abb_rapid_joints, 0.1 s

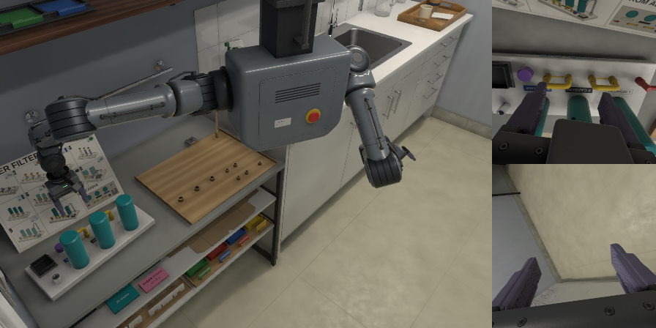R joints -55 -3 29 118 34 -48 -47, 18 -593 66, -4 -71 -70, -2 70 -71, 94. L joints 60 111 -97 94 -54 10 98, 159 689 165, 0 -3 -100, 39 -92 3, 72. Torso joints 507. Base. Camera -892 445 1118, 71 -26 -65, -35 -94 0
T_ROB_R: MoveAbsJ [-55.3,-3.2,29.1,118.1,34.1,-47.8,-46.6], vmax, fine, tool0;
T_ROB_R: g_MoveTo 94.0;
T_ROB_L: MoveAbsJ [59.8,111.2,-97.5,94.1,-54.0,9.8,97.6], vmax, fine, tool0;
T_ROB_L: g_MoveTo 72.0;
Set_torso [507.2];
Set_base [0.0,0.0,0.0];

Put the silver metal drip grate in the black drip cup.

T_ROB_R: MoveAbsJ [-55.4,-3.2,29.2,118.3,34.1,-48.0,-46.6], vmax, fine, tool0;
T_ROB_L: MoveAbsJ [62.1,107.5,-97.0,96.5,-56.7,8.6,88.1], vmax, fine, tool0;
Set_torso [505.9];
